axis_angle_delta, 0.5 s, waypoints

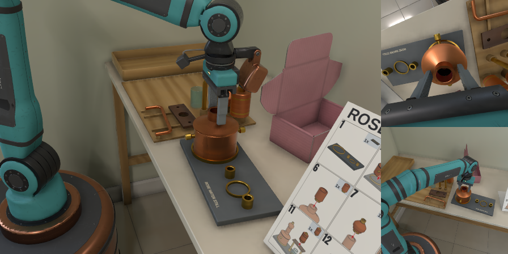R 573 -255 125, 0 0 -100, -3 100 0, 58. Camera 324 -1004 531, 21 84 -49, 97 -23 2

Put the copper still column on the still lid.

position: 0.6 1.6 4.1; rotation: 0.04 0.03 1.00 2.0
